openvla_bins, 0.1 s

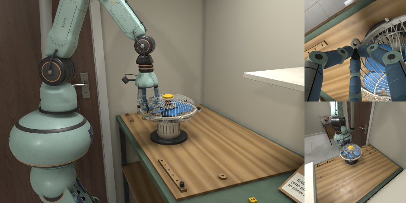R -19 24 1043, 3 96 26, 65 -22 73, 9, tips 0 -12 146, 11 6 146, -11 6 146. Base. Camera 494, -3 -96 -27

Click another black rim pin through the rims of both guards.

128 128 128 129 130 128 0 128 128 128 128 128 128 128 128 128 128 128 128
